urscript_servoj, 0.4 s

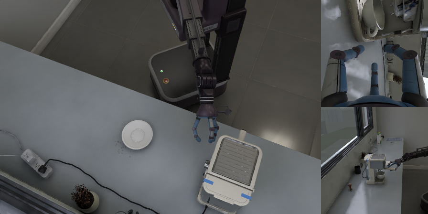R joints -77 91 91 -18 -26 67, 270 814 117, 33 85 -42, 78 0 62, 55, tips 0 -35 147, 31 18 147, -31 18 147. Torso joints 590. Camera 530 1153 1262, -10 -44 -89, -93 35 -7
servoj([-1.3454, 0.091, 0.091, -0.3108, -0.4539, 1.1624])
rq_move(156)
set_thumb([0.000, -0.035, 0.147])
set_index([0.031, 0.018, 0.147])
set_middle([-0.031, 0.018, 0.147])
set_torso([0.590])

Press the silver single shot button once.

servoj([-1.4408, 0.085, 0.085, -0.9304, -0.4299, 1.7726])
rq_move(155)
set_middle([-0.030, 0.017, 0.146])
